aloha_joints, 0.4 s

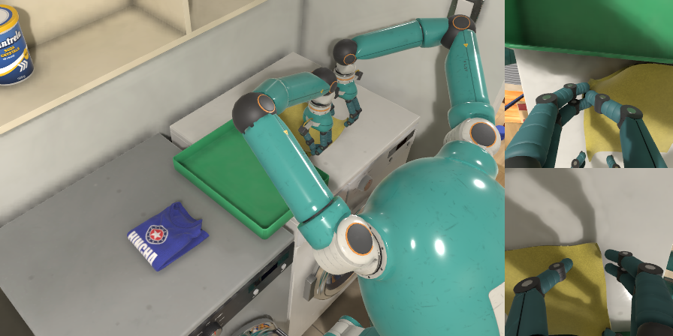R joints 143 76 -104 110 110 -83 -127, 486 -215 43, -1 -7 -100, -99 -10 2, 47, tips 0 -33 146, 12 31 147, -12 32 147. L joints 151 37 -102 99 -60 71 90, 439 -50 44, 1 0 -100, 99 13 1, 0, tips 0 4 142, 12 -7 146, -12 -1 143. Torso joints 336. Base. Camera -213 726 1003, 53 -44 -72, -65 -76 -1
[2.637, 0.647, -1.781, 1.721, -1.041, 1.233, 1.576, 0.00, 0.000, 0.004, 0.142, 0.012, -0.007, 0.146, -0.012, -0.001, 0.143, 2.499, 1.318, -1.816, 1.926, 1.921, -1.445, -2.218, 0.37, 0.000, -0.033, 0.146, 0.012, 0.031, 0.147, -0.012, 0.032, 0.147, 0.336, 0.000, 0.000, 0.000]

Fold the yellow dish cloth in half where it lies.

[2.639, 0.650, -1.780, 1.725, -1.040, 1.234, 1.577, 0.00, 0.000, -0.006, 0.137, 0.012, 0.005, 0.141, -0.012, 0.005, 0.141, 2.489, 1.305, -1.809, 1.901, 1.927, -1.438, -2.230, 0.46, 0.000, -0.038, 0.146, 0.012, 0.037, 0.147, -0.012, 0.037, 0.147, 0.336, 0.000, 0.000, 0.000]
